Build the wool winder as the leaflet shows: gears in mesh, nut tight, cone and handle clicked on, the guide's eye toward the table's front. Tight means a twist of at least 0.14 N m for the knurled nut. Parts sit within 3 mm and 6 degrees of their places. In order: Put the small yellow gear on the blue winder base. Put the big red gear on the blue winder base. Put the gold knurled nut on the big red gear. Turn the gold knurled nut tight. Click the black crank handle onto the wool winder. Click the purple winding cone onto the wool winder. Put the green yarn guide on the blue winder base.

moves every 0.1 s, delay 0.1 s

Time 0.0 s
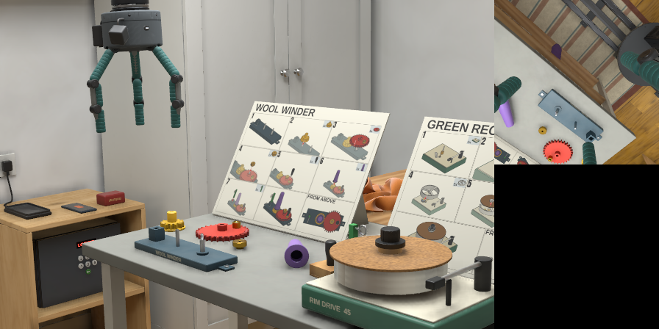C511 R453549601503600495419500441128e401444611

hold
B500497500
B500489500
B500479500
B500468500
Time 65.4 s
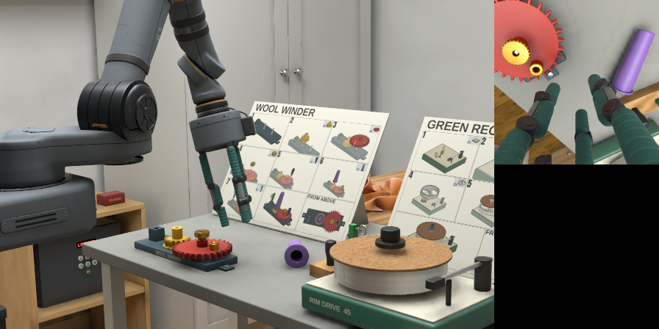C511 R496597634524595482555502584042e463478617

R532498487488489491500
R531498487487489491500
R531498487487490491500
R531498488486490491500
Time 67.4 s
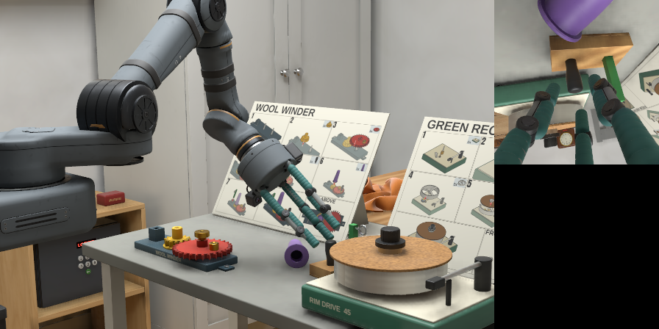C511 R535603616560565454527538588042e479500632

R508509493
R503505497
hold
R500500500
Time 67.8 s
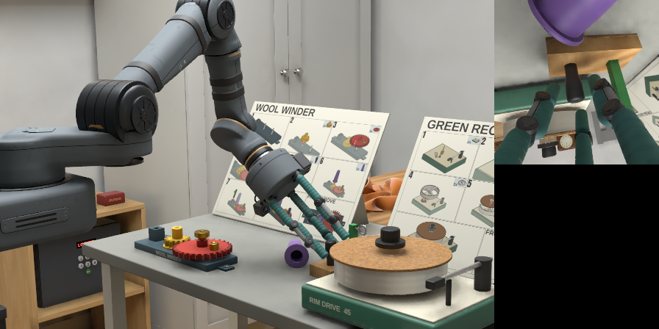C511 R537606614560565454527538589042e481502632

R500499500500500500477
hold
R500500500
hold
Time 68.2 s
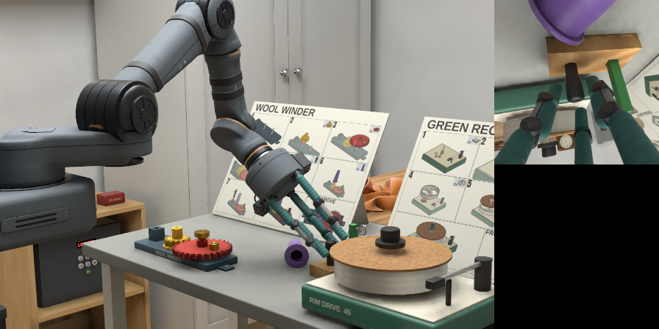C511 R537606614560565454527538589033e481502631

hold
hold
hold
R500500500500500500494
hold
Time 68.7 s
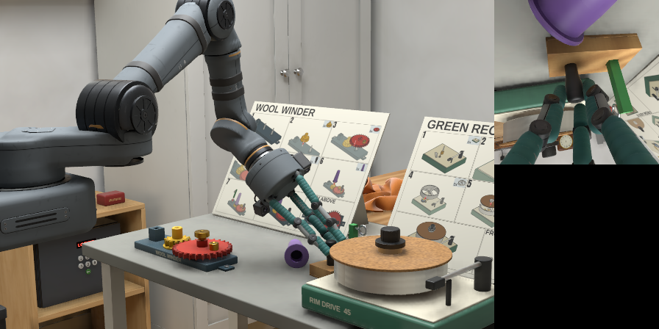C511 R537606614560565454527538589024e481502631

hold
hold
hold
R500490500
R497481501500499500500
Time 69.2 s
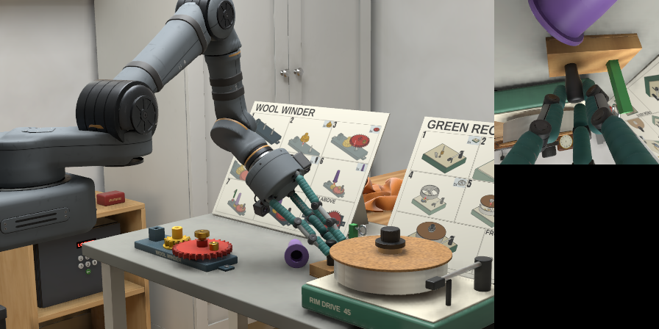C511 R537606614560565454527538589024e481502631

R486480506500497501500
R473485511500495501500
R461489517500493500500
R453492519500492500500
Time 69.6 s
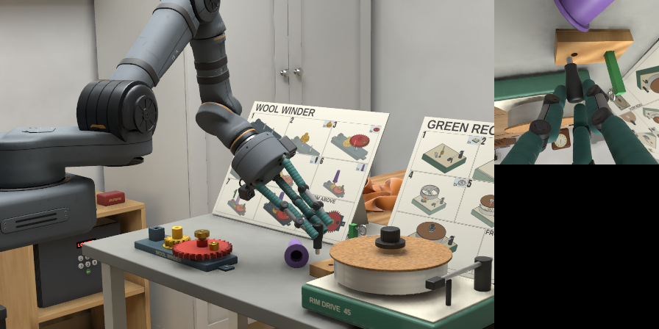C511 R529598617562566458521537590024e475494630

R450493520500492501500
R450494520499492501500
R451494520499491501500
R451494520499491500500e457492504
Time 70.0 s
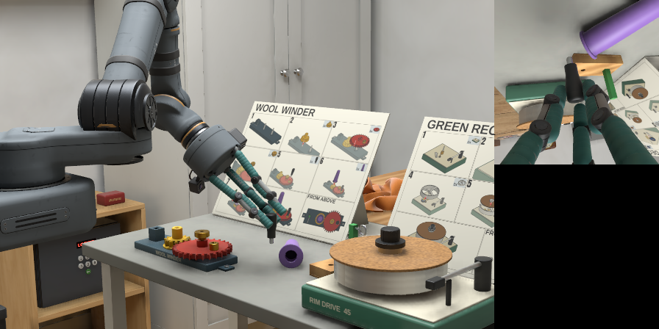C511 R508595625567566467508537592024e457489634

R450494520500492500500e457495499
R453495518500493500500e461498499
R464500515499494500500e470501502
R477504510499496500500
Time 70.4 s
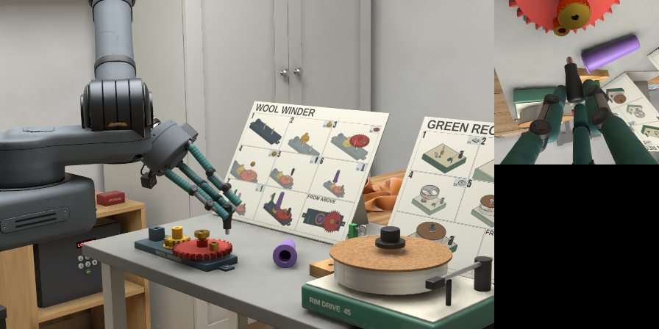C511 R487592633572566476497537593024e439487634

R490505504
R497502501
hold
hold
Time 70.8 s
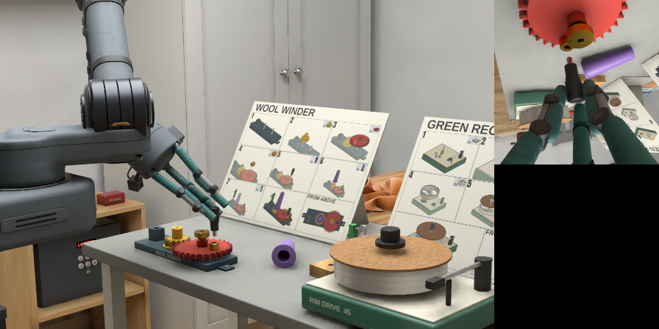C511 R483594635572566477494538592024e433488636

R500504500501500502500
R500507500502500503500
R500507500
R500505500
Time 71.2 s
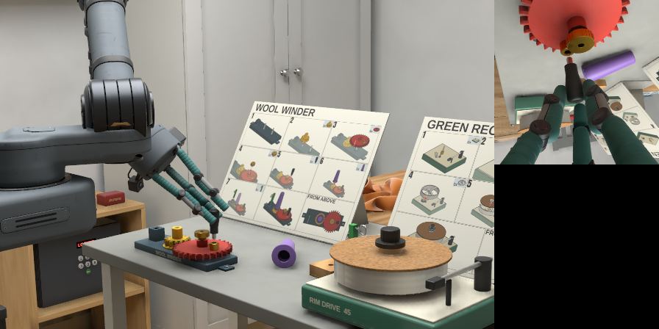C511 R483596634570568478494536593024e434489636

R499505501500500501500
R500506501
R500508500
R500508500
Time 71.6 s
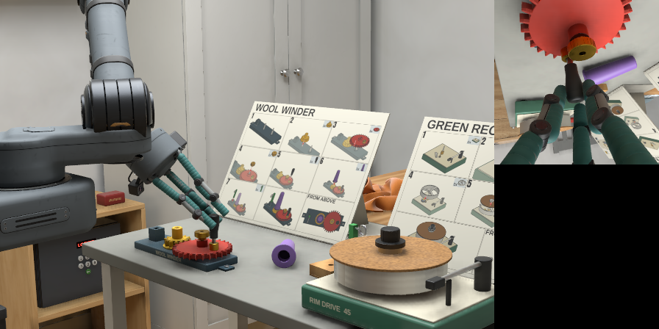C511 R483598635570568478494536593024e434491637

R500505500
hold
hold
R500502500
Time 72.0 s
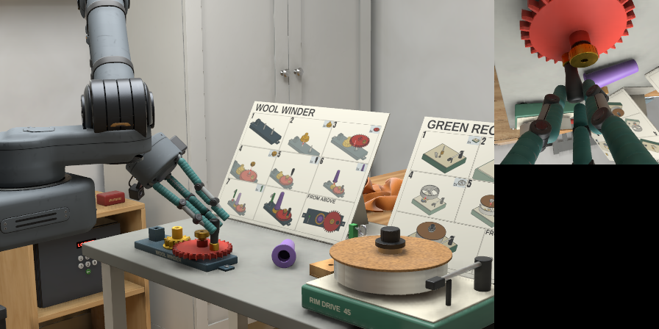C511 R483600635570568478493536593024e434492638

R501505500
R501506500
R502508500
hold
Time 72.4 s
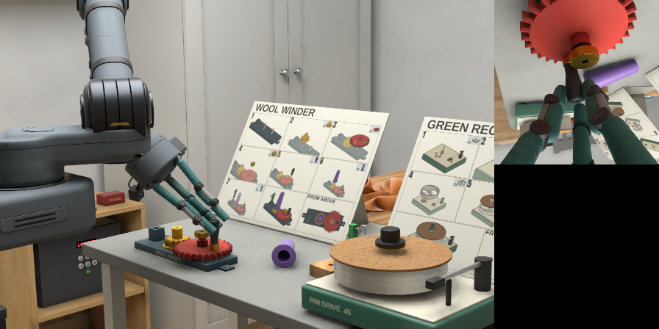C511 R483600634570568478494536593024e434493638

hold
R502505500
R501502501
R500499501
R500496500
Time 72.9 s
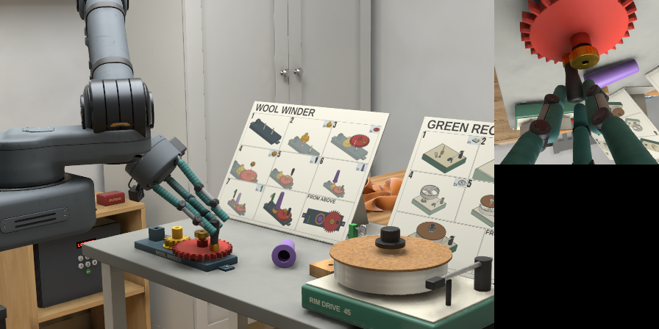C511 R483600635570568478494536593024e434492638

R500496500
hold
hold
R500499499
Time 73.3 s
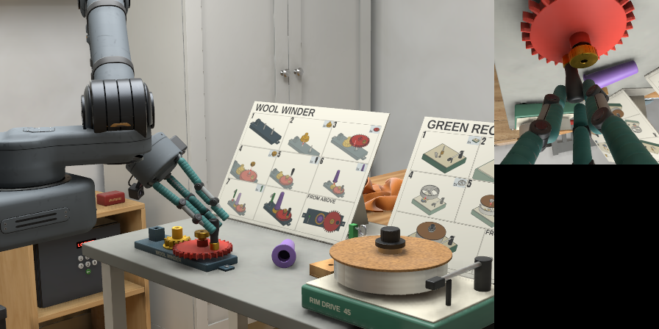C511 R483600635569569478493537593024e434491638

R500501499500500499516
hold
hold
R500500500
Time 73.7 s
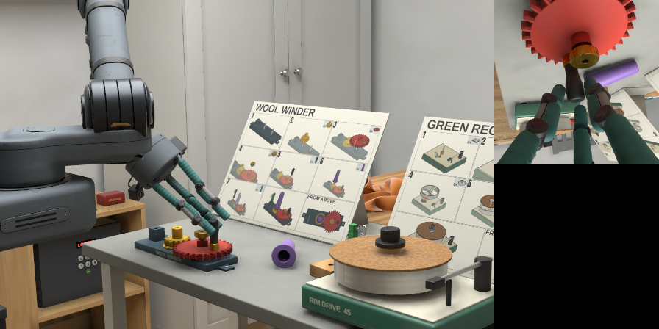C511 R483600635570568478493537593036e434492638

hold
hold
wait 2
R497488501
R495476503501501501517
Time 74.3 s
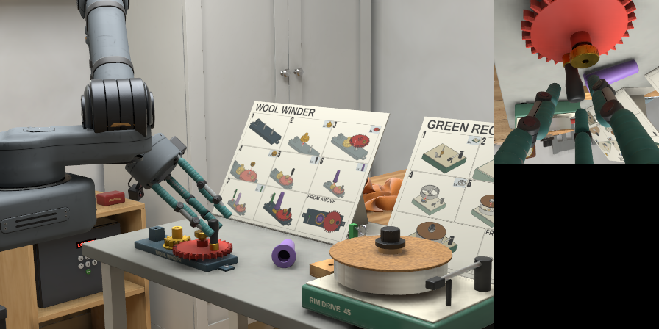C511 R483600635570568478493537593040e434490637

R501471506503502505500
R512473508504503509500
R524487509505504513500
R532502510506505515500
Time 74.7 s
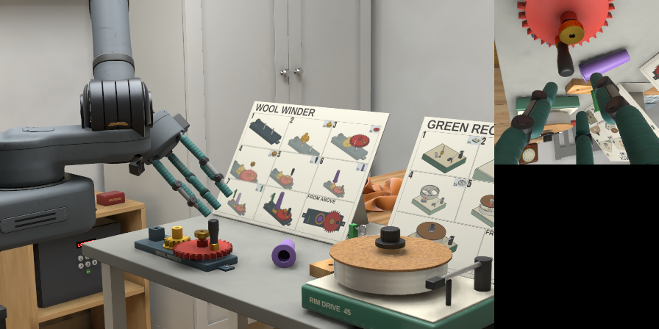C511 R484589637564574480493533594053e440481628

R535509511507505516500
R535510511508505517500
R536509511508506517500
R536508511507506516500
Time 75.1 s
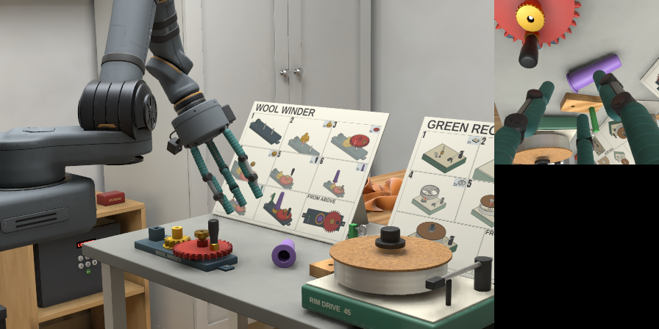C511 R498591642542589482494522597057e457479620

R536509512506506516500
R535509512506505516500
R535510511506505517500
R532512510506505516500
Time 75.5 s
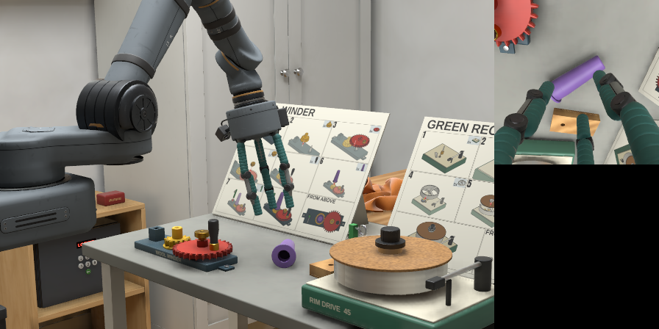C511 R515595647514598488499512599057e479487621

R522517508504503510500
R511520504502501504500
R503513502501500501500
R500504500
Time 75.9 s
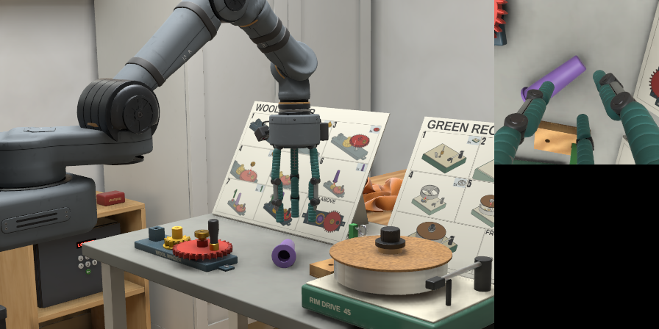C511 R523603650499600491503509600057e488496623

hold
hold
hold
hold
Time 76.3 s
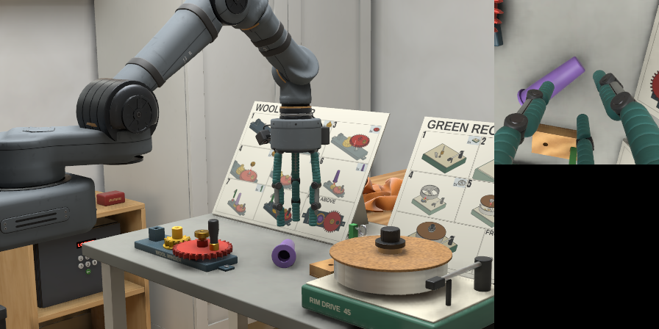C511 R523603650499600492503508600057e488495623

R495502500500503500500
R490506500500506500500
R489512500500507500500
R491518499500506500500
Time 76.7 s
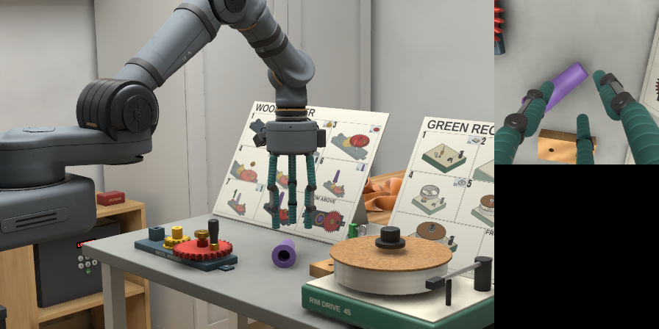C511 R520605650499600492508508599057e487495623

R495523500
R498524500
R499519500
R500513500
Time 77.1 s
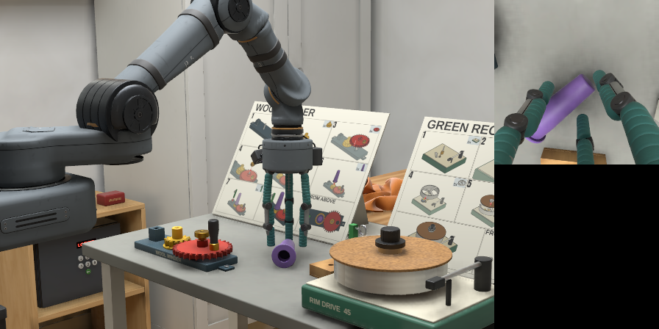C511 R518615650499600492512508599057e489500626

R500506500
hold
hold
R500500500500500500472
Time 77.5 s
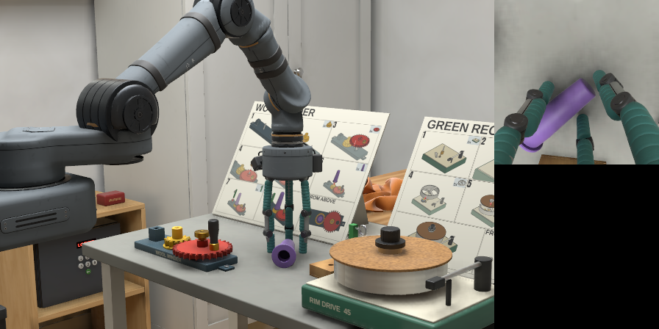C511 R518617650499600492512508599057e490501627

hold
hold
hold
hold
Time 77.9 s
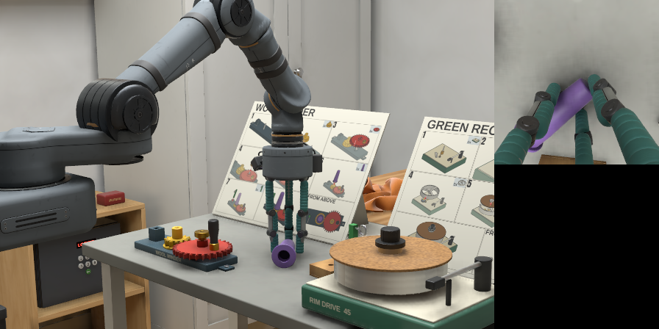C511 R519617650499600492512508599038e490501627

hold
hold
hold
hold
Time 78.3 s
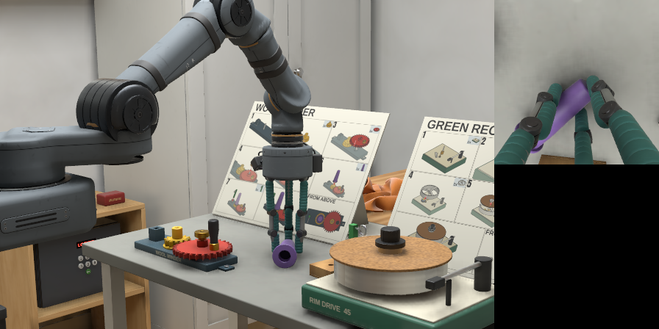C511 R519617650499600492512508599037e490501627

hold
R499488500501500500490
R497476500502499501500
R491471501506496505500
R485473502510494509500
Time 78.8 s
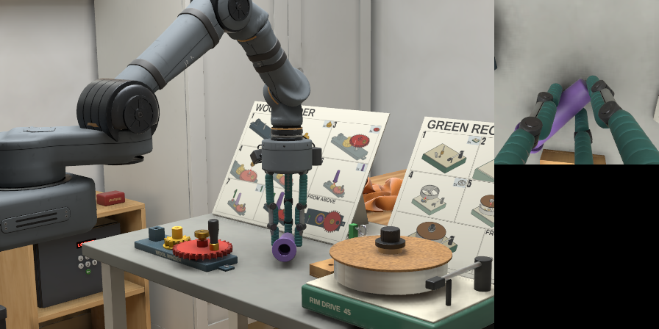C511 R518612650498600494512506599037e488497625

R482477503512492511500
R480480503514492511500
R479481503514492511500
R480481503515492510500
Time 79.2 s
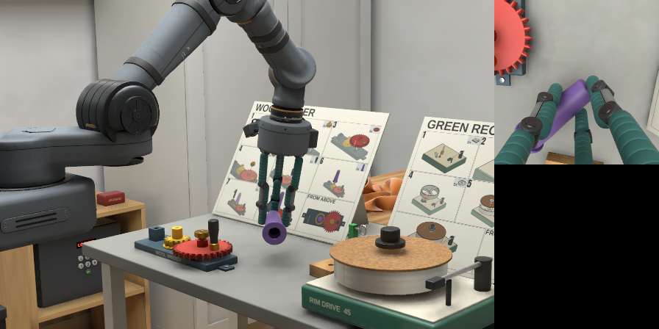C511 R511601651485598509501491600037e487491615

R481481503516492510500
R480481503516492510500
R480480503516492509500
R480480503516492509500
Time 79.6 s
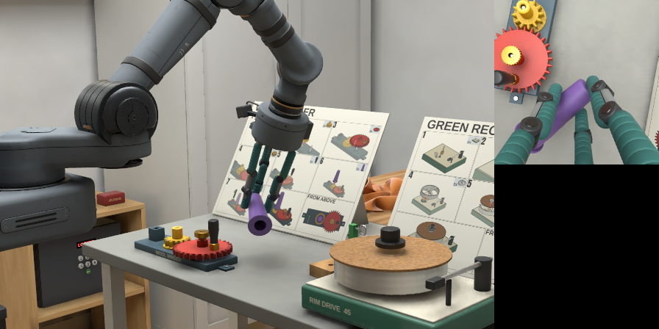C511 R502593652470591527492469595037e488488605

R480480503516493509500
R481480503517493508500
R481480502517494507500
R480480502517494507500
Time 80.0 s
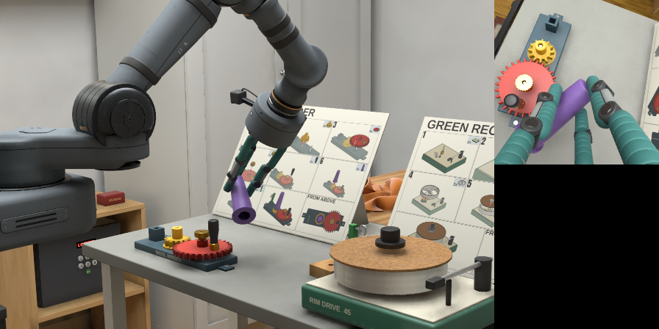C511 R493583653454577545487444582037e489487596

R480480503517494507500
R481481503517494507500
R482480502518495507500
R482480501518496506500e504508488
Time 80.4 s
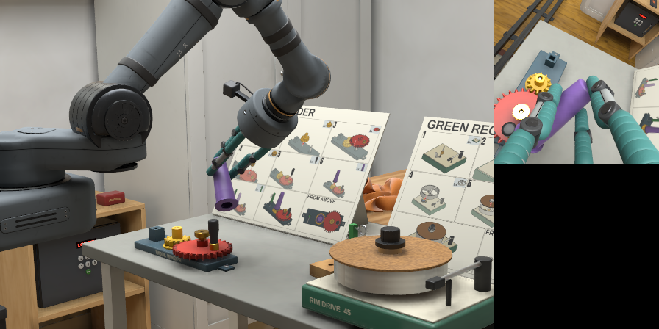C511 R485576654444561556487427567037e490488592

R481480501518496506500
R481479502518496506500
R482480503518497505500
R482481502518498505500
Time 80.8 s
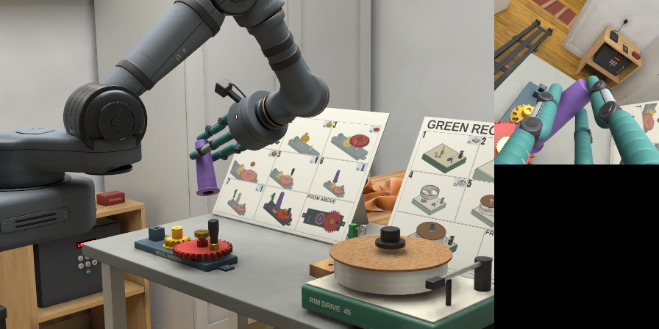C511 R476566655436536568491409541037e492492588

R481484501518498505500
R481491501519498505500
R483507501518499504500
R485524501516499504500
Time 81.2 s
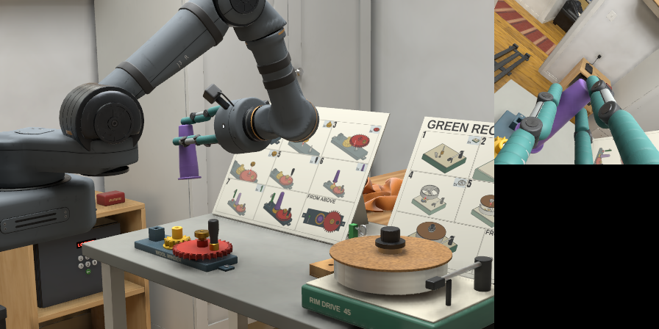C511 R468561655432512573498401514037e497501590

R488539501512499503500
R493547501507500501500
R497541500
R499529499
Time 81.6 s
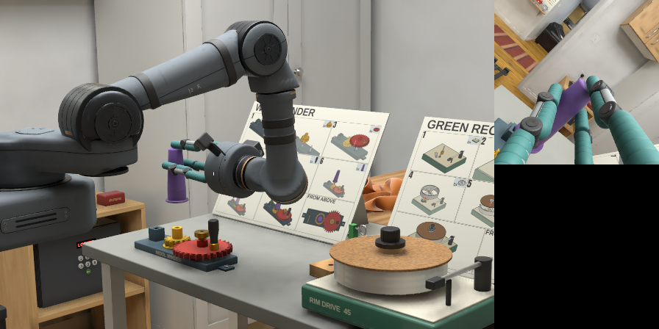C511 R464575656431498573502400499037e503519596

R500515499
hold
hold
hold
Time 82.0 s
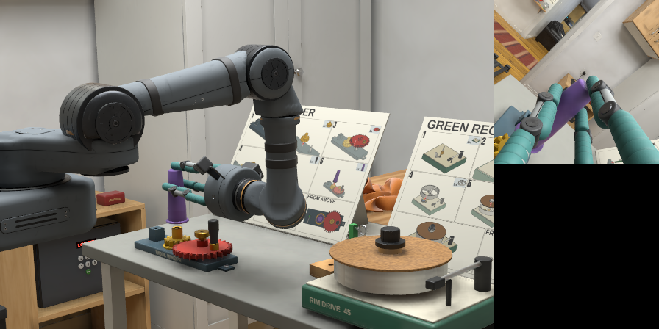C511 R464583655432499573501400499037e505526597

R500502499500500501500
R500505499499500501500
R500505500
R500505500
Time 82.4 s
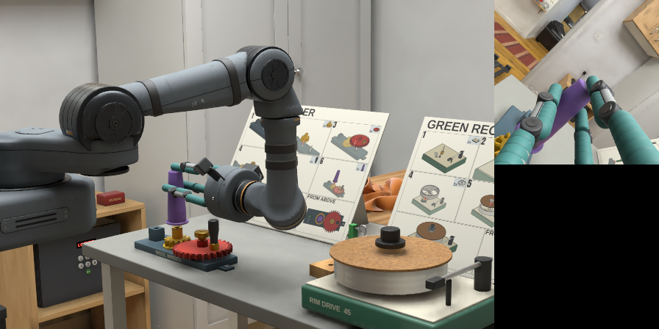C511 R464584655432499573502400500037e506527597

R500506500
R500506500
R500506500
R500505500
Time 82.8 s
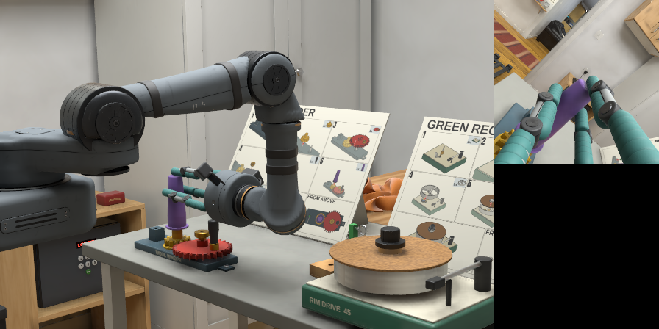C511 R464586655432499573502400500037e506529597

R500503500
hold
hold
R500503500
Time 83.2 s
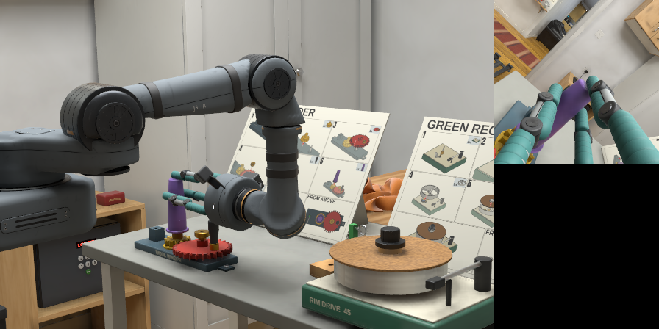C511 R464588655432499573502400500037e506530597

R500507500
R500508500
R500508500
R500507499
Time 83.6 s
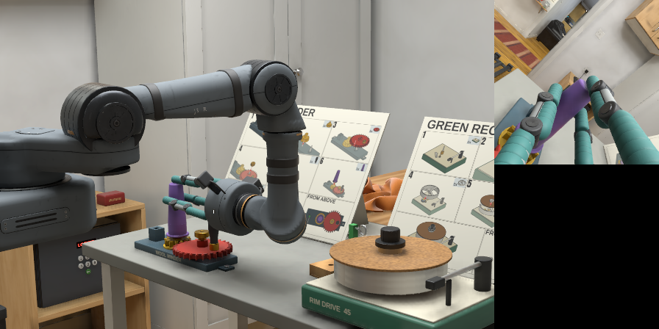C511 R464591655432499573502400500037e507533598

R500507499
R500507500
R500509500
hold
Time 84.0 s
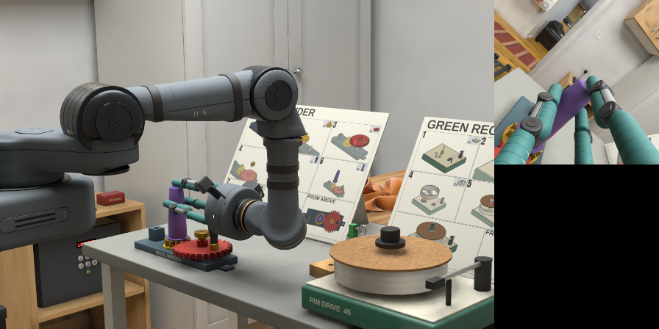C511 R464592655432498573503400499037e507535598

hold
R500505500
R500502500
R500499500
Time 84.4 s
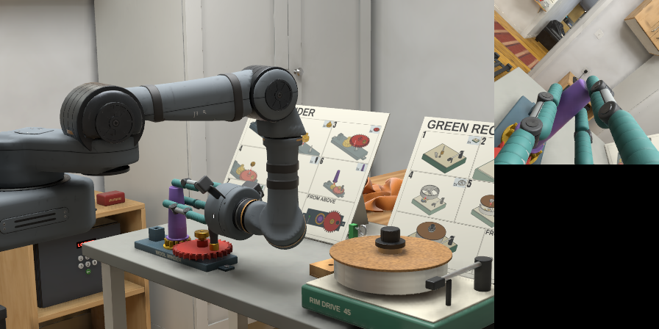C511 R464592655432498573502400500037e507535598

R500496500
R500495500
hold
hold
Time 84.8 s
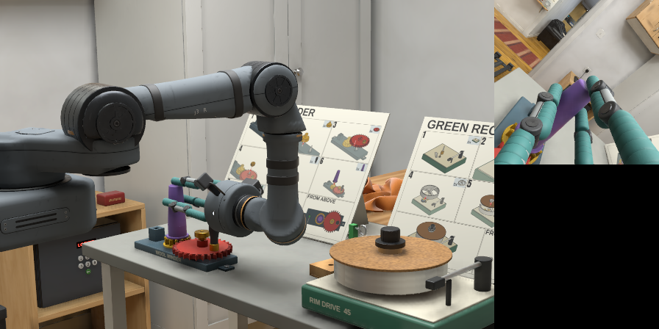C511 R463591655432499573502400500037e507533598

R500500500
R500502500500500500519
hold
hold
hold
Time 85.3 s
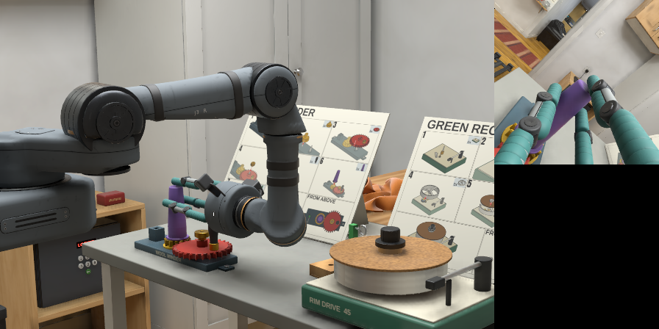C511 R464591655432499573502400500041e507534598

hold
hold
hold
hold
R507495492e500497489
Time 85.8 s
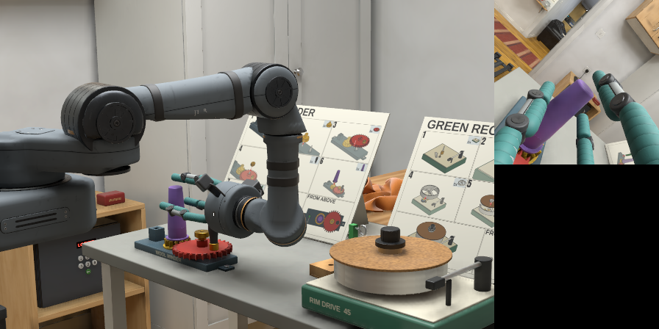C511 R464591655432499573502400500056e507534598

R516489484499500500476e502490479
R525488479496500497500
R531492480491500493500
R533497485488500490500
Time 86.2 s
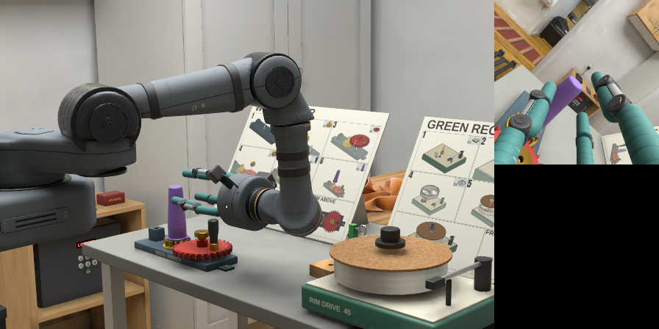C511 R473587647432507573497400507044e508525587

R532499488486500489500
R531501490485500488500
R531502490485500488500
R531502490485500488500
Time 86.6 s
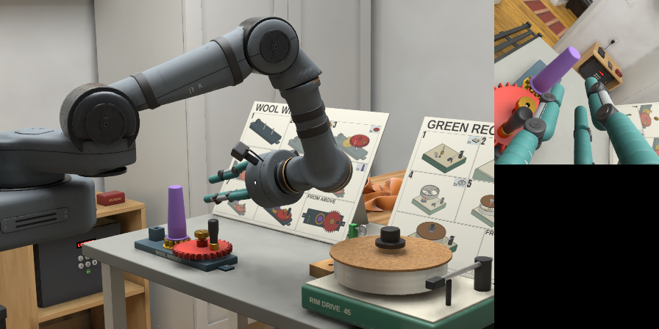C511 R486587643435531570482405525032e507515583

R532501490485501488500
R532501490485501488500
R532501489485501488500
R532502489485501488500
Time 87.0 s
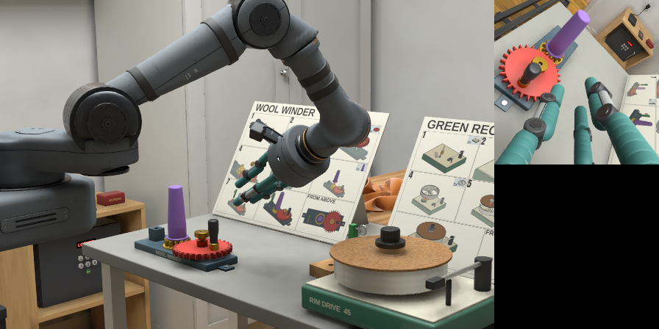C511 R500588639443556560466417545032e504504582

R532502489485500488500
R532501489485500487500
R532501489485501487500
R532501489485501488500
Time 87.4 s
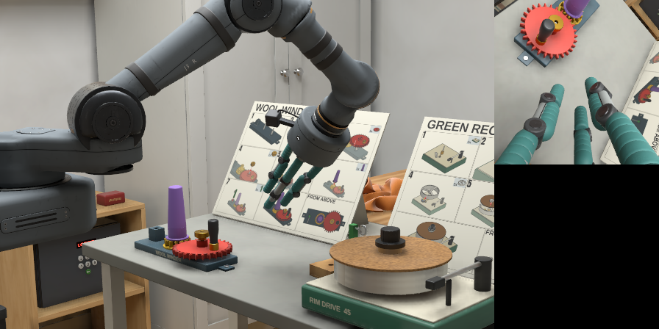C511 R514588634457578546453437562032e501498584

R532501489485501488500
R532501489485501487500
R532501489485501487500
R532501488485501487500
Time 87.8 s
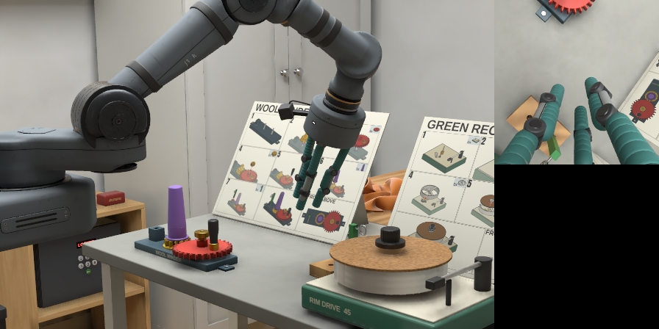C511 R530588629476593526444465575032e498494590

R532501488485501487500
R532500489485501488500
R530501489486501488500
R523506491489500491500
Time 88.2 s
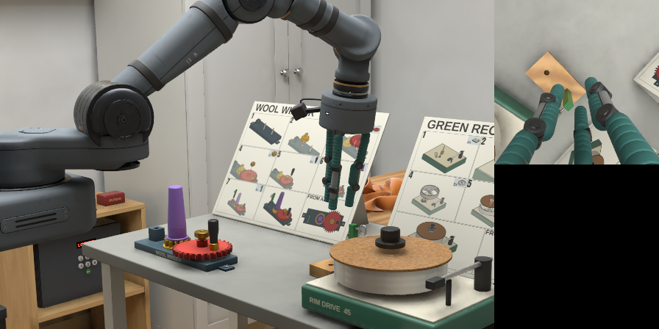C511 R544588624494600506442492581032e498495596

R514510494493500494500
R507508498e501506502
hold
hold
